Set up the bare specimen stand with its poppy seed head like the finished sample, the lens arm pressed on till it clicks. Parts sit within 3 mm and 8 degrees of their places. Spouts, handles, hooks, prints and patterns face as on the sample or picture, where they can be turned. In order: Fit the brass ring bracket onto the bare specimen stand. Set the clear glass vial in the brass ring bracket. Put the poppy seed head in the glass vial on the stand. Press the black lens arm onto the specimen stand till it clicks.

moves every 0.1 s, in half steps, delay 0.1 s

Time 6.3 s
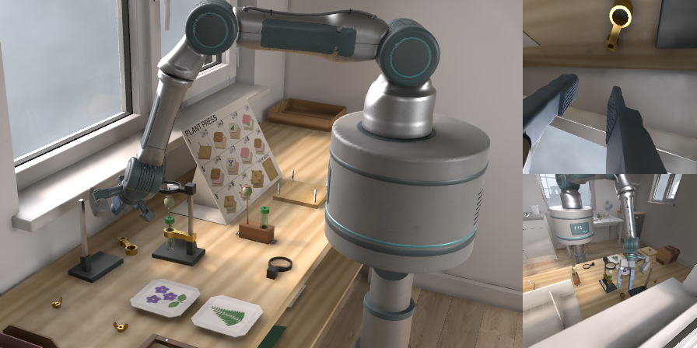C523 R410691647461564566416505446044e475560604

R500554513502500504500
R495546514496498502500
R489534519487498501500
R489526519483498500500
R492512514
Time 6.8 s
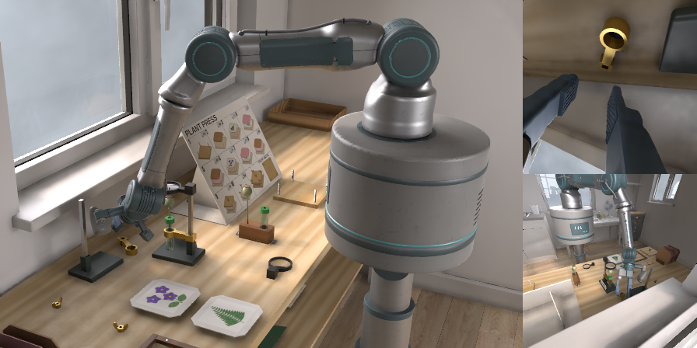C523 R408704651459564565416502446044e474575606

hold
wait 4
R503496502
hold
R503496502
hold
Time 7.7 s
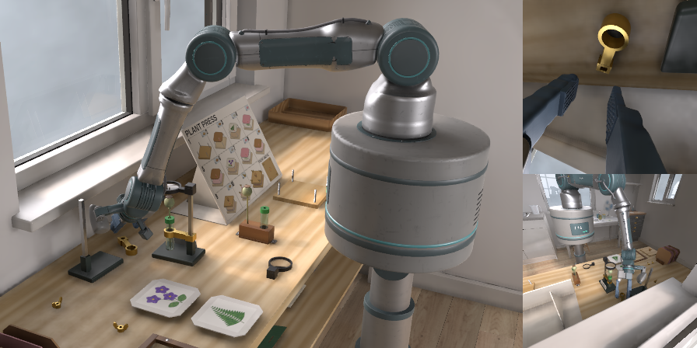C523 R407705652459567562416500445044e475575609

hold
R503516509498500499492
R502534516498500499489
R502542518
R499534512
R499522509
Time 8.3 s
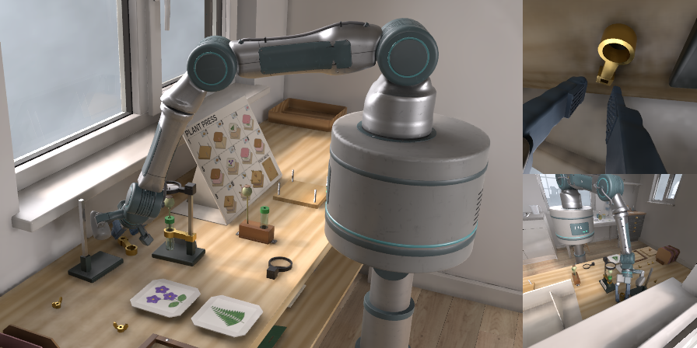C523 R407712655460567562416500445033e475581610

R501512506500500500467
R502504504
hold
hold
R504496501502500501500
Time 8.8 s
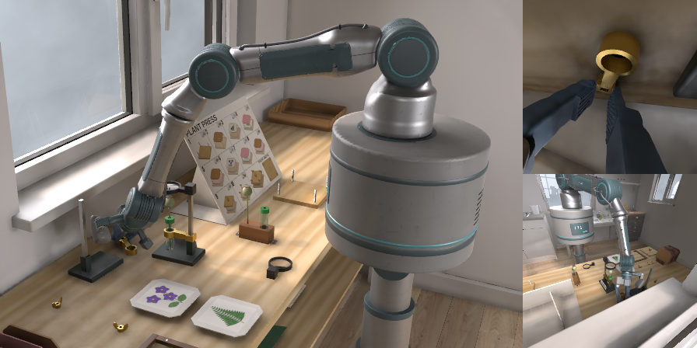C523 R407714656460567562416500445021e476586611

R511476495512498503500
R515448488523498506500
R519426479528500505500
R522416477527504500500
R515416481516502492500
